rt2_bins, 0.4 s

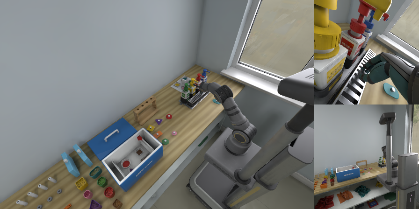R 534 -293 70, 29 -1 -96, -1 -100 1, 4, tips 13 30 104, 21 46 105, 5 46 106. Base. Camera 31 675 1059, 52 -44 -74, -70 -72 -6

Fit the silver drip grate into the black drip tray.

0 129 124 122 126 128 128 255 128 128 128 128 128 128 128 128 128 128 128 128
